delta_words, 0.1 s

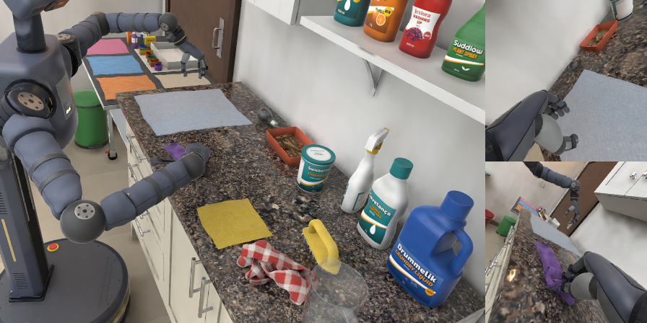R -72 751 1050, 2 89 45, 3 -45 89, 0, tips 16 39 126, 22 54 127, 2 49 126, -13 47 121, -28 49 109. L -126 643 1541, 0 100 0, -100 0 -6, 45, tips 15 -17 124, 21 -76 125, 4 -77 125, -13 -77 122, -28 -78 109. Base. Camera 1509, 7 56 82, 99 -12 0

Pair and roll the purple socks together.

R up 7 away 2 tipnear 7 ccw 1t504541480i498477489m504488494r500500500l500500500 L right 0 close 1t500500500i500499500m500500500r500500500l500501500 B500500500
